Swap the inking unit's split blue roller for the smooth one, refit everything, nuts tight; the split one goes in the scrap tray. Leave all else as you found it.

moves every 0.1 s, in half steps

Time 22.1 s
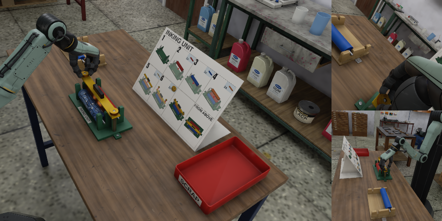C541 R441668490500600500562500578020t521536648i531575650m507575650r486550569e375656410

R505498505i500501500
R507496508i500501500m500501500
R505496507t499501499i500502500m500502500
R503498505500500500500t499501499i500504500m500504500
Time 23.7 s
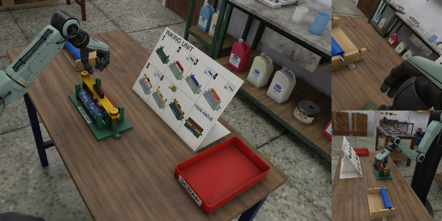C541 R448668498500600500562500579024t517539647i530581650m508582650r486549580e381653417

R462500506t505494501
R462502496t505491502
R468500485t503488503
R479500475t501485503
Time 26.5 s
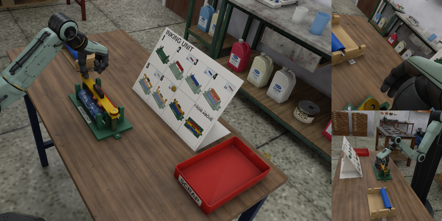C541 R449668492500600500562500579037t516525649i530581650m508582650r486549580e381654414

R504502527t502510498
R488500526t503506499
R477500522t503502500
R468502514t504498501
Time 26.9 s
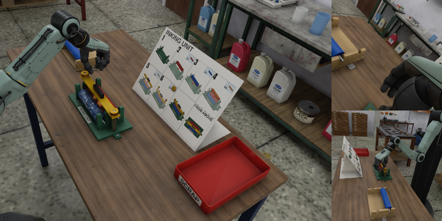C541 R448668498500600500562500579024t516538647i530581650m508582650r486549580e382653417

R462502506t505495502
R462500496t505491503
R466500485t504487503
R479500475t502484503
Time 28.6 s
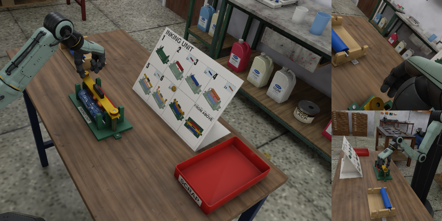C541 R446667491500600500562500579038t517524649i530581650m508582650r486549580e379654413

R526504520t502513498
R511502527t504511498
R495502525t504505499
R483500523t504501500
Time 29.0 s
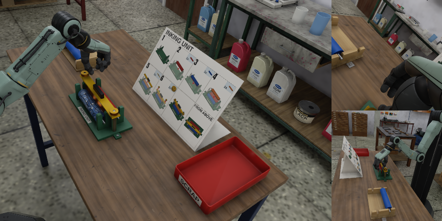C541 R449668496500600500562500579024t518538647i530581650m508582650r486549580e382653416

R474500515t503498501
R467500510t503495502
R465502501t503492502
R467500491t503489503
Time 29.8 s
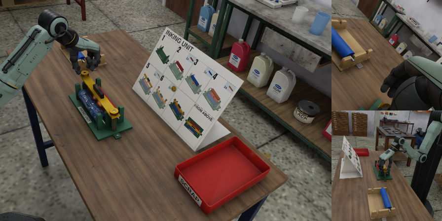C541 R440667494500600501562499579036t523526650i530581650m508582650r486549580e377655413

R526500483t495498500
R533500490t496502500
R533500501t497505499
R531502509t497509499
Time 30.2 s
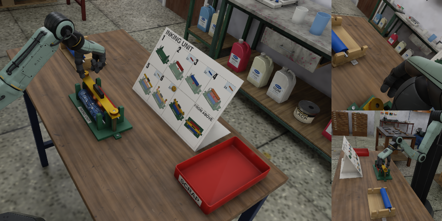C541 R446667492500600500562500579042t518520650i530581650m508582650r486549580e379654413

R523502517t500511499
R511502525t502511499
R497502526t503509499
R483500525t505506499
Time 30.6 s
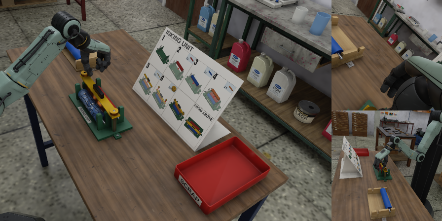C541 R449668496500600500562500579031t515531648i530581650m508582650r486549580e382653416

R474500519
R465500513t509500500
R460498504t510495502
R463498492t508490503
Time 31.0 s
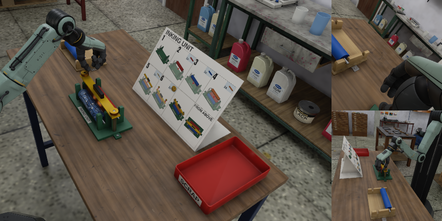C541 R444667499500600501562499579020t520542646i530581650m508582650r486549580e379654416

R473500482t504487503
R487498475t500487502
R503498474t498491501
R517500477t497494501
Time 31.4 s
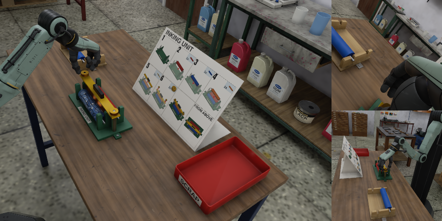C541 R440667494500600501562499579035t524527649i530581650m508582650r486549580e377655413

R526500485t496498500
R533500490t495502500
R533500499t495506499
R533502509t495510499
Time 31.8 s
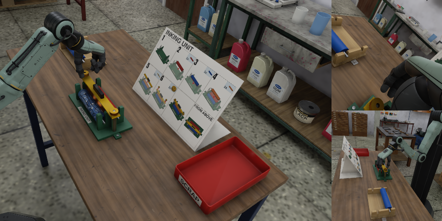C541 R446667492500600500562500579043t520520650i530581650m508582650r486549580e379654413

R525502519t497512499
R513502525t500513498
R496502528t503510499
R482500527t504507499
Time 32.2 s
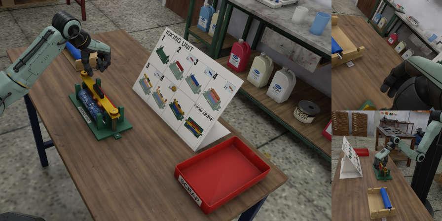C541 R450668496500600500562500579030t514533648i530581650m508582650r486549580e382653416

R472500519t506503500
R463500513t507499501
R460500504t507494502
R465500493t506489503
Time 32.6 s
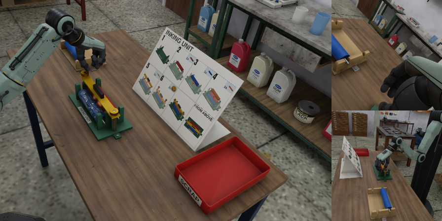C541 R443667499500600500562499579019t520543646i530581650m508582650r486549580e379654416

R475500483t504485503
R487500475t501484503
R502500472t498486502
R514498474t496492501
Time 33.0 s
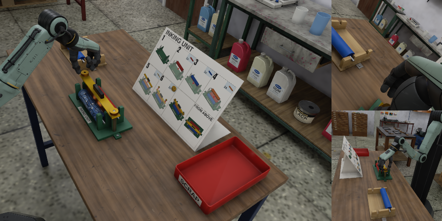C541 R440667494500600501562499579035t525527649i530581650m508582650r486549580e377655413

R515500485t496496500
Rt495500499
R502500500t496503499
Rt497505499
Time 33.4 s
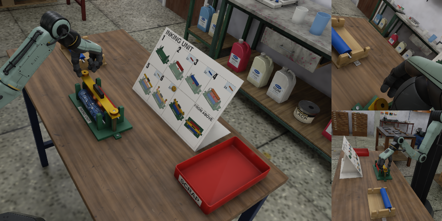C541 R442667492500600500562500579040t520522649i530581650m508582650r486549580e377655412

Rt498507499
R510500500t498508499
R525500499t499509499
R532500503t499510499
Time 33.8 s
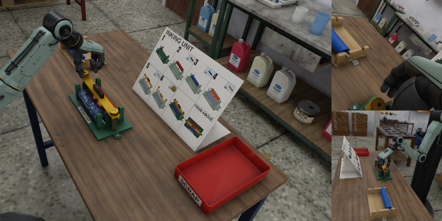C541 R445667491500600500562500579040t517523649i530581650m508582650r486549580e378655413

R532502511t500513499
R523502519t502513498
R511502525t504512498
R497502526t505507499
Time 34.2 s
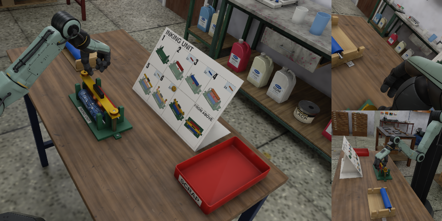C541 R449667496500600500562500579026t517536647i530581650m508582650r486549580e382653416

R483500523t504501500
R474500517t503497501
R467502510t504494502
R465502501t503491502
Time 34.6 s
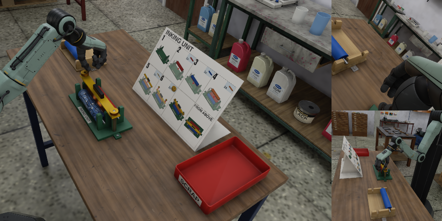C541 R444667499500600501562500579021t520542646i530581650m508582650r486549580e380653417

R465502491t503488503
R474500480t501484503
R487498473t499484503
R504498472t497489501
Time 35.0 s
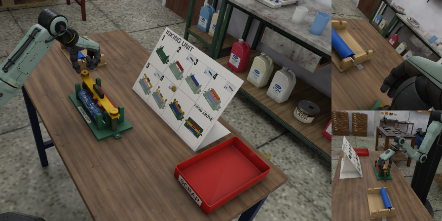C541 R440667495500600501562499579036t523527649i530581650m508582650r486549580e377655414

R516500475t496496501
R511502478t497503499i500496500m500496500
R496504479t497506499i500495500m500495500
R491504486i500495500
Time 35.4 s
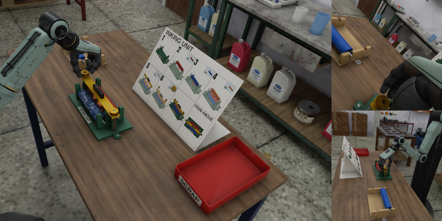C541 R441667490500600501562500579031t520528649i530577650m508578650r486549580e376655411

R493500494i500495500m500495500
R498500500t500501500i500495500m500495500
Rt500501500i500499500m500499500
Rt501509498i499496498m500497498r500500498
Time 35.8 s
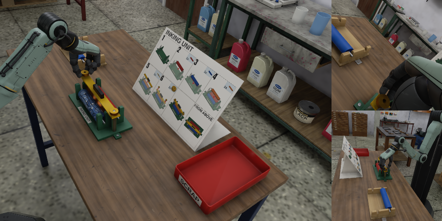C541 R441667490500600500562500579027t519529649i531575650m508575650r486549580e376656410

Rt502519495i499492497m499493496r500500496
Rt503528491i498486495m499488494
R498500500t503526491i498486495m499487494r500500496
R498500500500480500500t503526492i498485495m500487495r500500497
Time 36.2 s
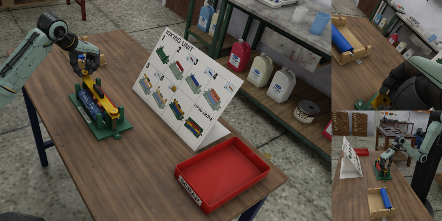C541 R441667490500600500560500580020t520535647i531574649m508574649r486549575e375656410

R500498500500450500500r500500497
R500498500500430500500r500501497
R500500500500422500500i497485495m499486494r500501497
R500500500500418500500
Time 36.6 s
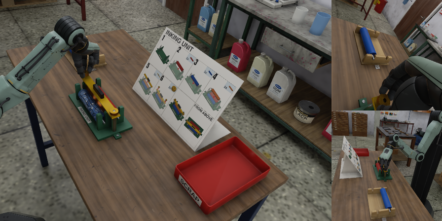C541 R441667490501600500511500599020t520535648i531574650m508574649r486550571e383654412

R500500500500414502500r500501497
R500500500500412502500
R502498498500416500500
R502494498500448500500t502526491m500488495r500501498
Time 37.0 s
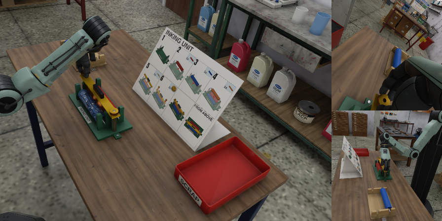C541 R441667490500600501450500587020t521535648i531574650m508573649r486551569e396647420

R502490498
R500490498500498500500
hold
hold
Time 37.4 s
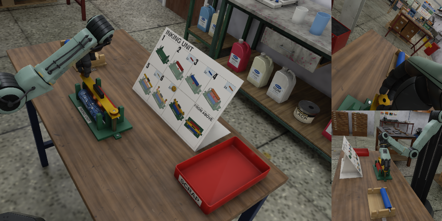C541 R441667490500600501447499585020t521535648i531575650m508574650r486551567e398646421

R500498498t500513496i499492497m499493497
R500502498t500499500i500499500m500499500
Ri500501500m500501500
R500500498498508500500t500499500
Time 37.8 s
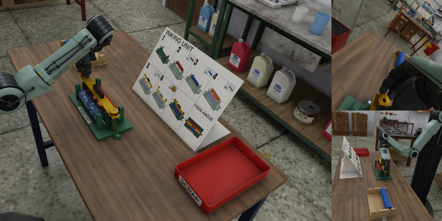C541 R441667490500600501448499586023t521534648i531576650m508576650r486551567e398646421

R500502498498542500500i500501500m500501500
R500502500500576500500t500499500
R498500498500588500500t500496500i499503500m500504500
R496500499500588500500t500496500i499503499m500504499
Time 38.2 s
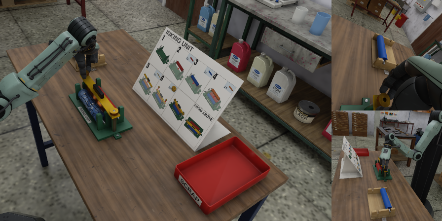C541 R441667490499600500500500600028t521531648i531579650m508578650r486551567e389651415

R498500502500584498500t500497500i499503499
R500500502500580498500t500501500i500502500r500499502
R498500502500578498500t500501500m500502500r500498506
R498498500500562498500t499501501r500499506
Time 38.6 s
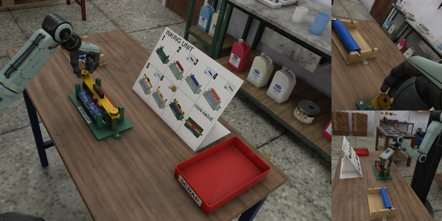C541 R440667490499600500556501583032t521531648i531582650m508581649r486550571e377655411

R498498500500532498500m500501501r500499507
R502498502r500499506
R507498508r500499505
R514498509r500499503
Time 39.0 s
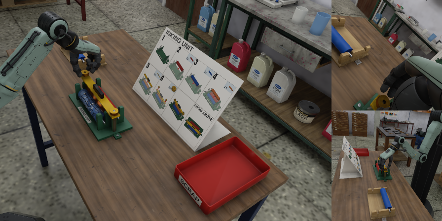C541 R441667491500600500562500578033t520529649i531581650m508582650r486549578e376655411

R529498508r500500502
R537500508t500503499
R536502512t499507499
R529502518t501510498
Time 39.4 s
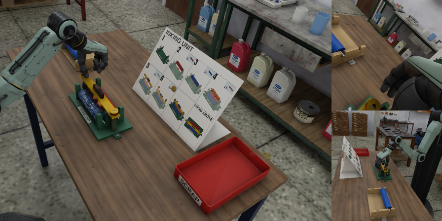C541 R449667492500600500562500578036t516527649i531581650m508582650r486549580e380654414

R514502523t504509499
R497502526t505507499
R485500523
R476502519t505499501
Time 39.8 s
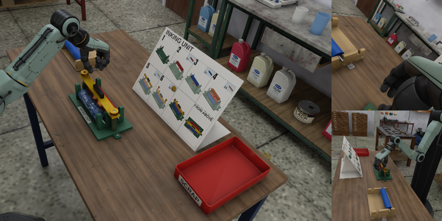C541 R448667498500600500562500578024t519539647i531581650m508582650r486549580e382653417

R467502511t504495501
R465500501t502492502
R467500491t500489502
R477500483t498488502
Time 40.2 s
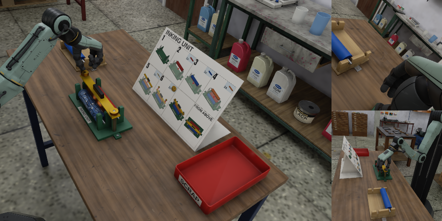C541 R441667498500600500562500578028t524535648i531581650m508582650r486549580e379654416

R489500475t496489502
R499498473t496493501
R511498476t495497500
R513502478t497503499i500496500m500496500
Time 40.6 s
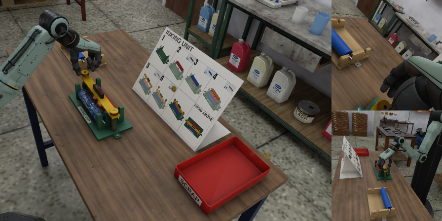C541 R442667493500600500562500578039t521524650i531581650m508582650r486549580e377655413

R500504480t498505499i500494500m500494500
R491504484t499504500
R491502492500502500500t500501500i500494500m500494500
Ri500494500m500494500
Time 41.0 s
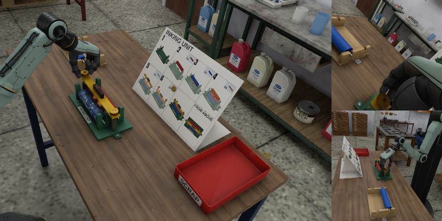C541 R441667490500600501563500578028t519528649i531576651m508575651r486549580e375656410

R498502502t500503499i500498499m500499499
Rt501509498i499496498m500497498r500500499
Rt501519496i498492497m499493496r500500496
Rt502527492i498487496m499487495
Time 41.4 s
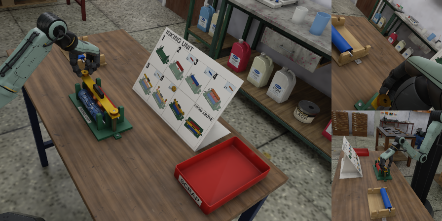C541 R441667490500600500563500578021t520534648i531574650m508574650r486549577e375656410

R498500500500484500500t502527491i498485495m499486494r500500496
R500500500500454500500t503527491i498484494m499484493r500500497
R500500498500432500500r500500497
R502500498500422500500r500501497
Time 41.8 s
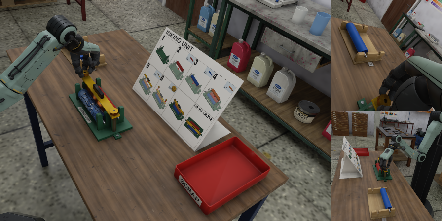C541 R441668490500600500530500595019t519535648i532573649m507573649r486549573e379655411

R502500498500418500500i497485495r500501497
R502500498500416500500
R502500498500412502500m500486494r500501497
R502500498500410502500
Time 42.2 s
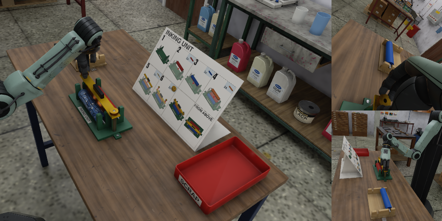C541 R441668490501600500474500596019t520535648i531573650m507573649r486550570e392650417

R504496499500438502500
R502490498500476502500r500501498
R502490498
hold
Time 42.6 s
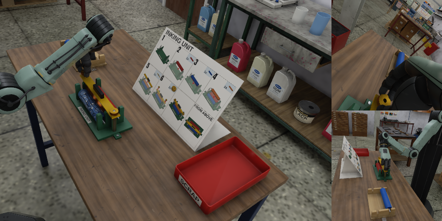C541 R441666490500600501448499585019t520535648i532573650m508573650r486551568e398646421

hold
hold
R502490498498518500500
R500484500498536500500
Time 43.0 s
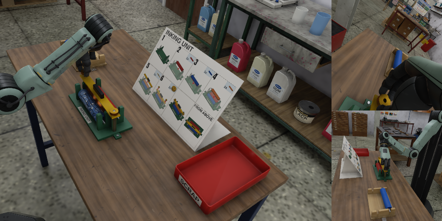C541 R441665490500600500456500590019t520535648i532573650m508573650r486551567e398646421

R489482506500550498500
R475484513500558498500
R461490518500562500500
R454494525500564500500
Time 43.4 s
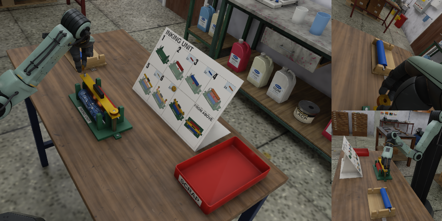C541 R435663493500600500498500600019t520535648i531573650m508573650r486551567e388651417

R452496527500562500500
R452496525500562500500
R454500525500562498500
R454506525500560498500
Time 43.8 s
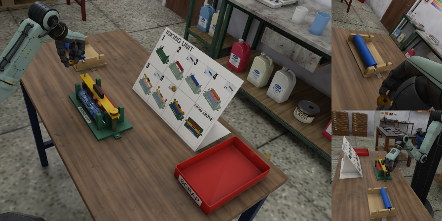C541 R425662499500600500544500590019t520535648i531573650m508573650r486551567e375655414

R459520520500552500500
R470540516502540500500
R481568510500524500500
R491586504500512500500
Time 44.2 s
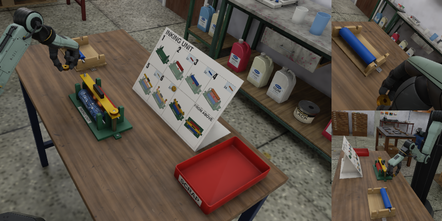C541 R419673502500600500566500575019t520535648i531573650m508573650r486551567e368657410

R498586502
R500576500
R500556500t501527491i497484494
R498538500
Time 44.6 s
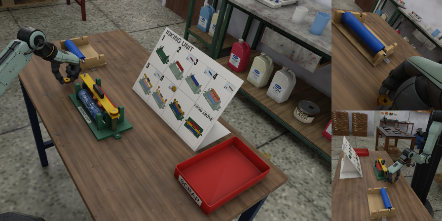C541 R419688502499600500567500574019t519535648i532573650m508573650r486551567e364658404

R500526500
R500524498
R500514498
hold
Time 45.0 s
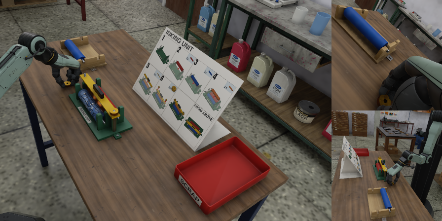C541 R419692502500600500567500574019t519535648i532572650m508573650r486551567e364658403

hold
Rt502521494i497489496m500489495
Rt501507499i499496499m500496499
Rt500499500i500501500m500501500
hold
